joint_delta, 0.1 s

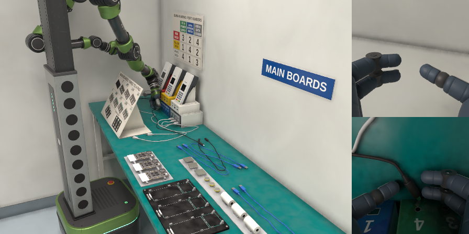R joints -37 28 32 -28 -90 -39, 463 6 801, 0 0 -100, 12 99 0, 27, tips 0 -23 130, 12 21 131, -12 22 131. L joints 1 -50 143 -1 -32 1, 393 232 1219, 98 3 19, 19 0 -98, 23, tips 0 20 130, 12 -20 130, -12 -19 130. Torso joints 797. Base. Camera -481 -1751 1557, 49 78 -38, 85 -53 0

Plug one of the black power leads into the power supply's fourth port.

R500508483501509503501t500500500i500500500m500500500 L501501500502499498499t500500499i500500500m500500500 B500500500
